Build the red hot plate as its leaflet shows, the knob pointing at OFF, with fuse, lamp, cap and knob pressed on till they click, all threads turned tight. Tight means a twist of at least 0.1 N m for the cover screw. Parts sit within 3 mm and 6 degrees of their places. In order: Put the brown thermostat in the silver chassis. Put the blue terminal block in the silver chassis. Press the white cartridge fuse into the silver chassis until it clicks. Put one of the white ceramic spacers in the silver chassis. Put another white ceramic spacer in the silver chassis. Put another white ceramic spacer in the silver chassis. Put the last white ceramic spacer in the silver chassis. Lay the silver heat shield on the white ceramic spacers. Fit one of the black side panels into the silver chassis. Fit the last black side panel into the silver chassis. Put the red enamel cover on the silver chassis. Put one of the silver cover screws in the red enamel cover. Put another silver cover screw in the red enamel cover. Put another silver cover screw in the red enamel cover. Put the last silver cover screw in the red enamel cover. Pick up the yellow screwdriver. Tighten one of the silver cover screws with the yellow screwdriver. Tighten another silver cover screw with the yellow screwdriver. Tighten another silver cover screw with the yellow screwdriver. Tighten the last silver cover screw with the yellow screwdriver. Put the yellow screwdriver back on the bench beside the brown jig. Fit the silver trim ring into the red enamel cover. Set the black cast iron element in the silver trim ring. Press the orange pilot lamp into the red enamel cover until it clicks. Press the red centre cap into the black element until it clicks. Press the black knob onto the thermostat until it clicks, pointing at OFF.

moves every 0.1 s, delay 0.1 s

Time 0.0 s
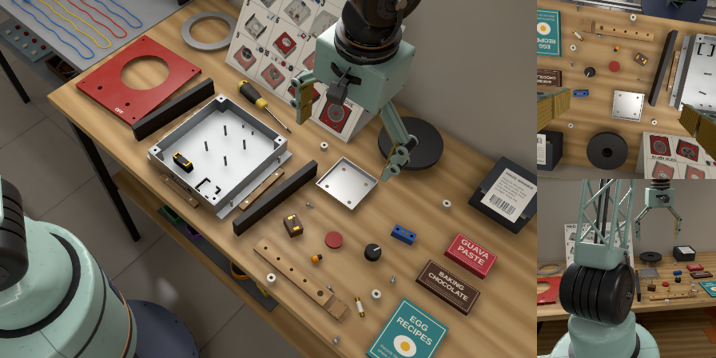C557 R536672383500600500426500567176e455507354

hold
R500500499
R501500498 B500501501
R502500497 B500501502
R503500496500501500500 B500501504
R504500493 B500502505
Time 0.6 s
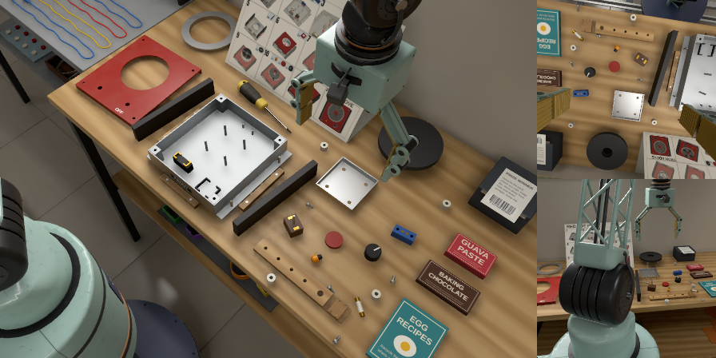C557 R536672383500600500426500567176e455507354

R504500492500501500500 B500503506
R505500491500502500500 B500504506
R507500489 B500504507
R507500487500502500500 B500504509
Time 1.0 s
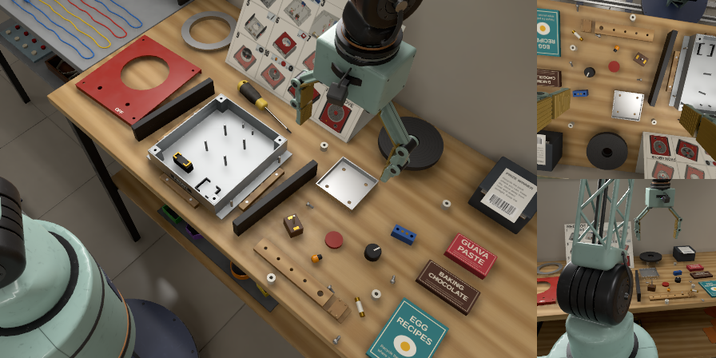C557 R536672383500600500426500567176e454507354

R508500486 B500505510
R509500485499502499500 B500505511
R509500483499503499500 B500506512
R510500481499503500500 B501507513
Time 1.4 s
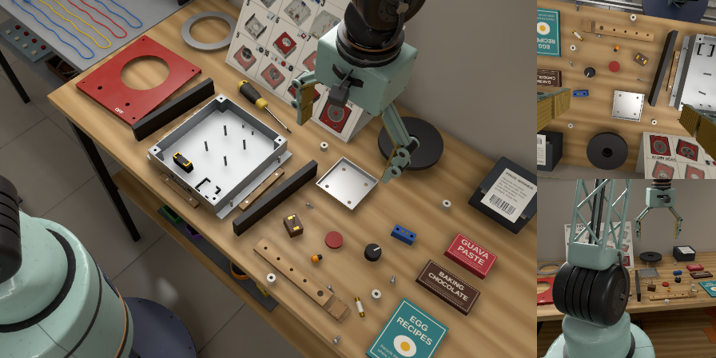C557 R536672383500600501426499567176e454507355

R511500480500503500500 B501507514
R512501479499503500500 B500507515
R511500476499503499500 B500508515
R512500477500503499500 B501508516
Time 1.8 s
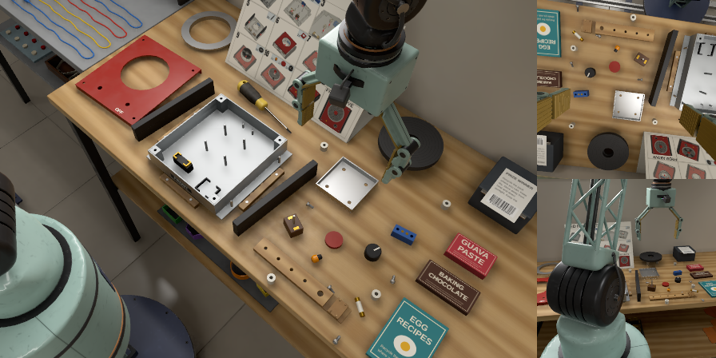C557 R536672383499600501427499568176e453508356

R512500475499504500500 B502509518
R514500474499504500500 B501509518
R514500473499504500500 B501510519
R514499469499504499500 B501510519
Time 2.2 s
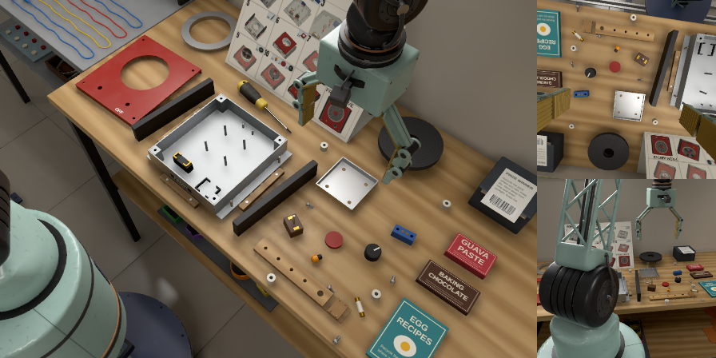C557 R537672383499600501427499568176e452509358

R515501470499504499500 B501510520
R514500468499504499500 B502511521
R516500469499504499500 B503511522
R516500467499505500500 B503512522
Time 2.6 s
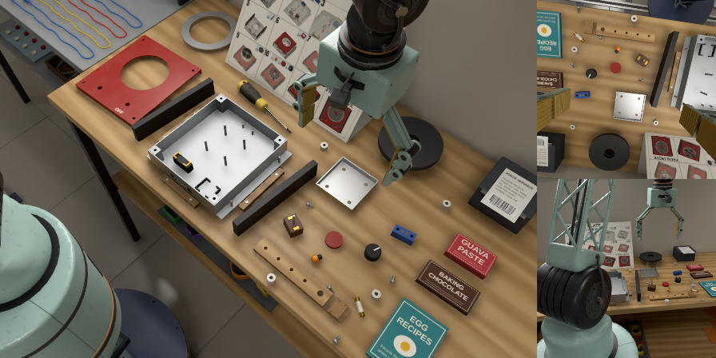C557 R537672382500600501427499568176e451509359

R516500465499505500500 B502512522
R515500464499505499500 B503512523
R516500465499505499500 B503512524
R517501463499505499500 B503512524
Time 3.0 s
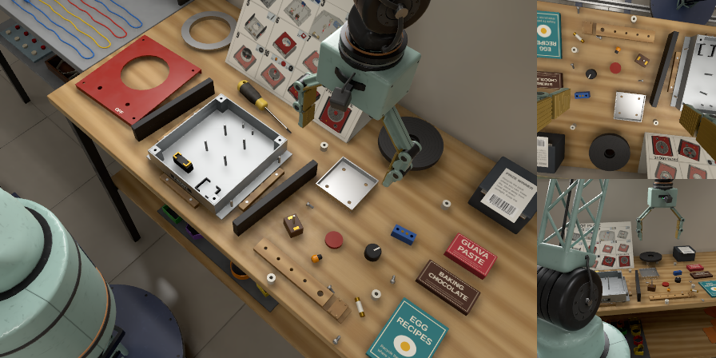C557 R537672381500600501427499568176e449511362

R516500461499505499500 B504512524
R516500462499505500500 B504512524
R516500461498505500500 B504513525
R516500461499505499500 B505513525
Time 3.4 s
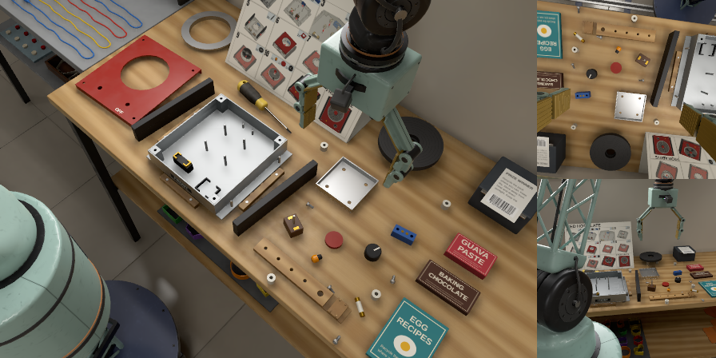C557 R537672381500600501427499569176e448512364

R515500461499505499500 B505513525
R516500460499505499500 B505512525
R516500460499505499500 B505512525
R516501460498505500500 B505512525
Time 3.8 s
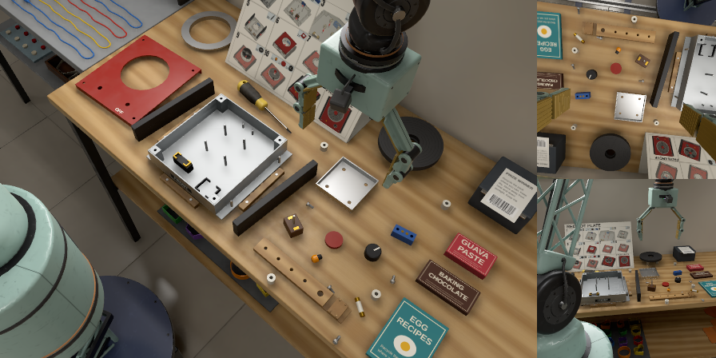C557 R537672381499600501427499569176e446514366

R514500459498505500500 B506512524
R516501460499505499500 B506512524
R514500460499505499500 B506512525
R514499459499505499500 B507512525
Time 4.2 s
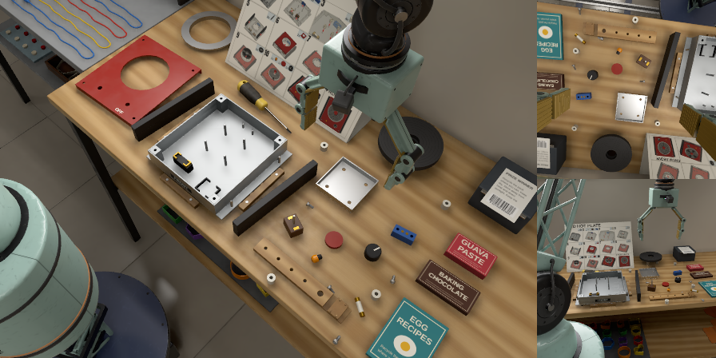C557 R537672380499600501427499569176e445516368

R514500461499505499500 B507511524
R513500461499505499500 B506511523
R513500461499505500500 B506511523
R513500461499505500500 B507510523
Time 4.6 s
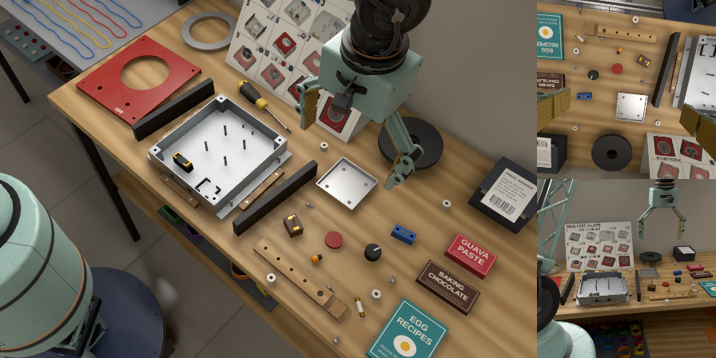C557 R537672380500600501427499569176e443517370

R513501463498504499500 B507510523
R511501463498504499500 B506510522
R511500464499504499500 B507509521
R511500465499504499500 B507508521
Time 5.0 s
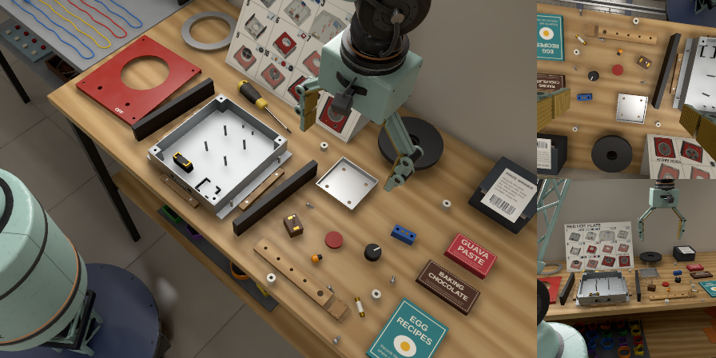C557 R537672379499600501427499569176e441519372

R510500467499504500500 B506508520
R509499467499504500500 B506508519
R510501468499504500500 B506508519
R509500469499504499500 B506507518
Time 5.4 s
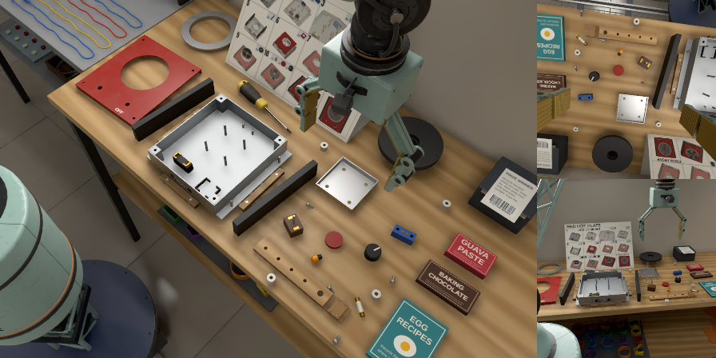C557 R537672379500600501427499569176e440521373

R508500471499504499500 B506506517
R508500473499503500500 B506506516
R508500474499503500500 B505506516
R507500475500503499500 B505506515
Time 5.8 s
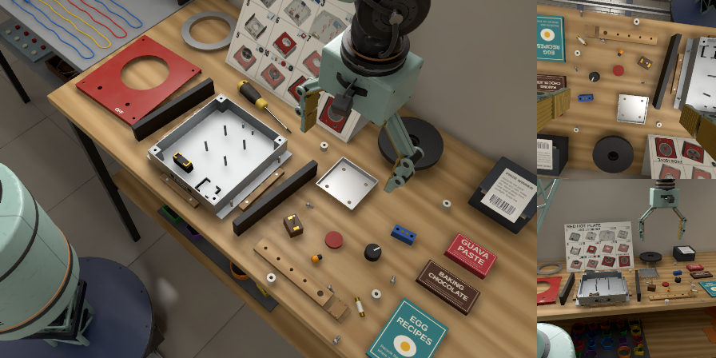C557 R537672378500600500428499569176e439522375

R505500476500503499500 B505505513
R505500479499503500500 B505505512
R506500480499502500500 B504504512
R505501482499502500500 B504503511
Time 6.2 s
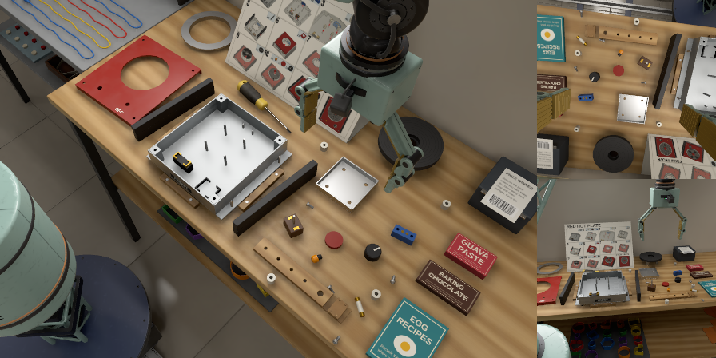C557 R537672378500600500428500569176e438523376

R504501483500502500500 B503503510
R504500485500502500500 B503504508
R503499487 B503503507
R503500490499501499500 B503502506
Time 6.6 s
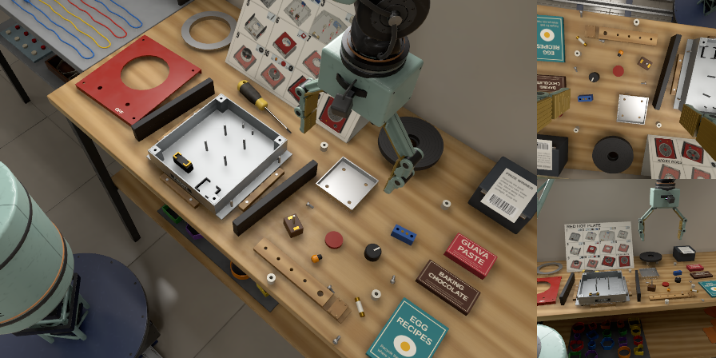C557 R537672378500600501428499569176e438524376

R503500490 B502501506
R502500493500501500500 B501501504
R501500495 B501501503
R501500497500501500500 B501501502
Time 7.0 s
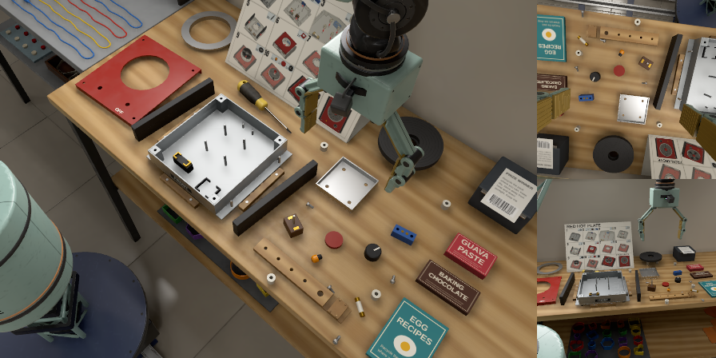C557 R537672378500600500427500569176e437525377

R501499499
hold
R500500500
hold
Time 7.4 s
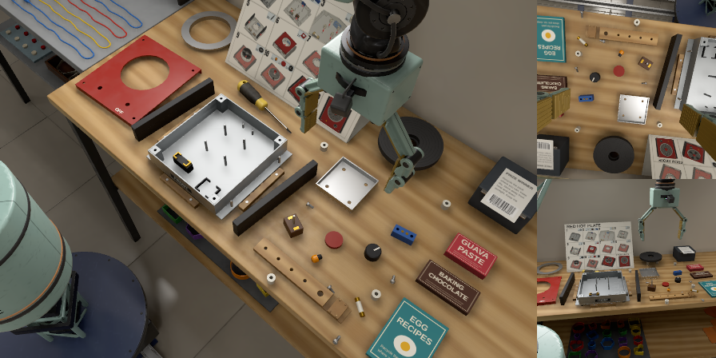C557 R537672378500600500428500569176e437525377

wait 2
R500499500
Re497503500
Re495507500
Re494510500
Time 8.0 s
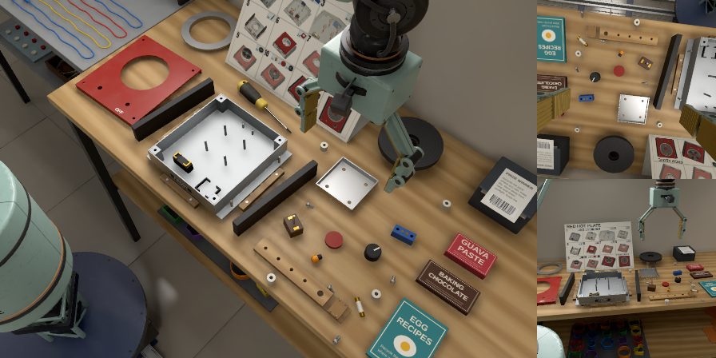C557 R537671378500600500428500569176e437525377

Re493512500
Re493514500
Re493514500
Re494514500
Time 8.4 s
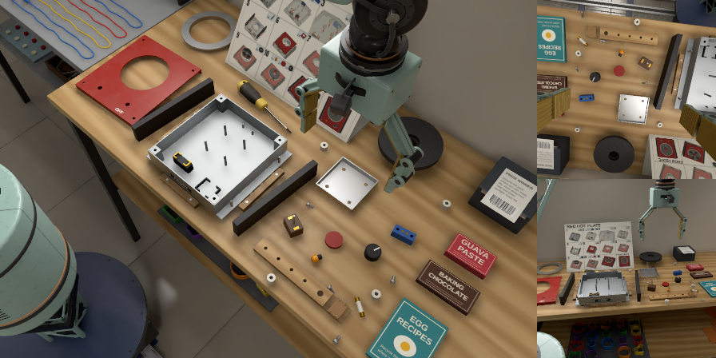C557 R537672378500600500428500569176e433530377

Re494514500
Re495512500
R500501500e497510500
Re499507500
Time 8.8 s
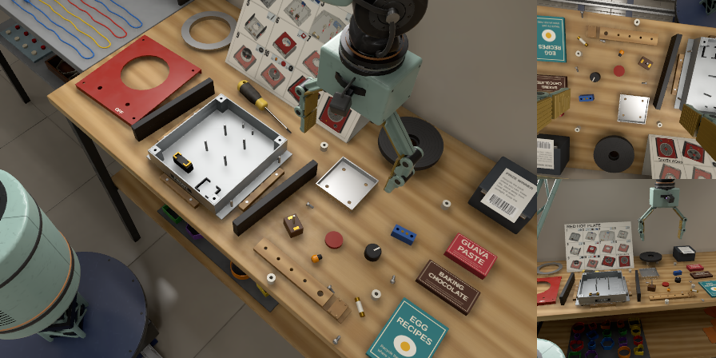C557 R537671378500600500428500569176e430536377

hold
hold
R500501500
hold
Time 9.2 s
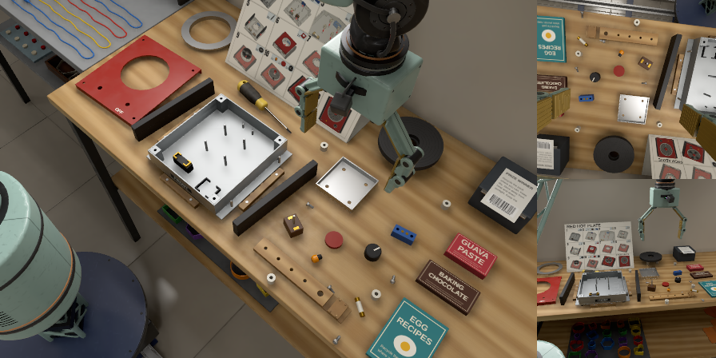C557 R537671378500600500428500569176e430537377

hold
R494509499500503500460
R487520498500507500460
R480532497500511500460
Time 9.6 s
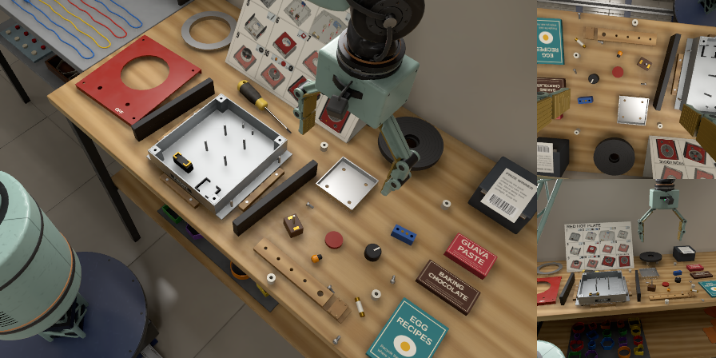C557 R536674378500600500430500572172e430537377

R475540496500514500460
R471545495500516500460
R470546495500516500460
R473544496500514500460
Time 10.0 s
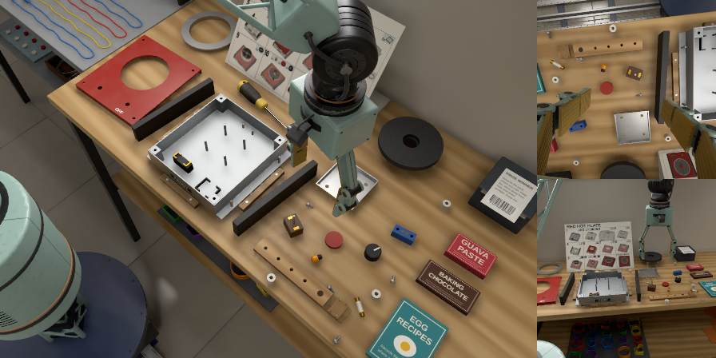C557 R524693376500600500448500585115e430537376

R479539497500511500460
R488530498500507500460
R496521499
R499510500
